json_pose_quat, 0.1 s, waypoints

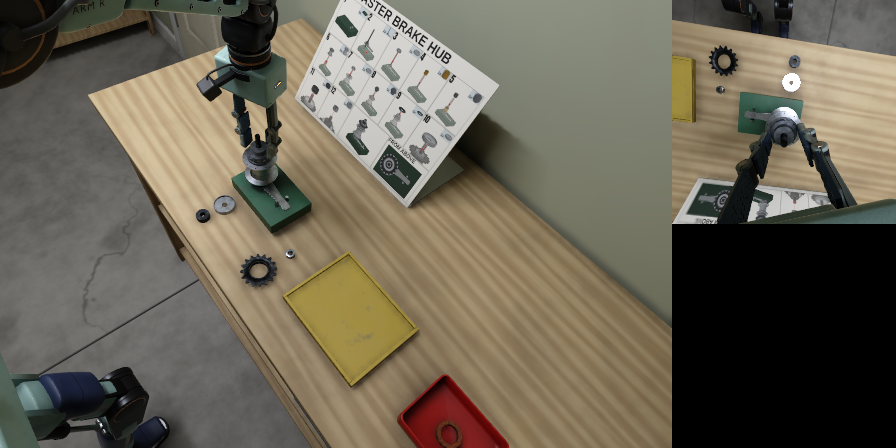R 593 191 995, 0 1 -100, -38 92 1, 45. Base. Camera 317 -296 1573, 40 37 -84, 77 -64 8
{"arm": {"position": [0.593, 0.191, 0.995], "rotation": [0.000, 0.194, -0.981, -0.003], "gripper": 0.045}, "base": [0.000, 0.000, 0.000]}

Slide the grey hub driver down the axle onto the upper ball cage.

{"arm": {"rotation": [0.000, 0.191, -0.982, -0.003]}}
